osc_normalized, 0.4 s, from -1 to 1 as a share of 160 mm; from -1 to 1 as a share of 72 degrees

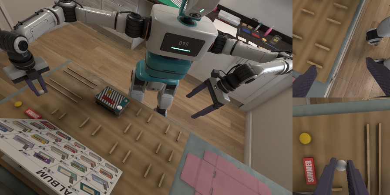R 330 -633 71, 0 -1 -100, -74 68 0, 24. L 382 82 163, 0 -34 -94, -100 0 1, 109. Camera 754 -281 684, -59 20 -78, 3 97 23

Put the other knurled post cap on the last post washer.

[-0.010, 0.559, 0.055, 0.001, 0.000, 0.082, 1.00, 0.000, 0.000, 0.000, 0.000, 0.000, 0.000, -0.70]
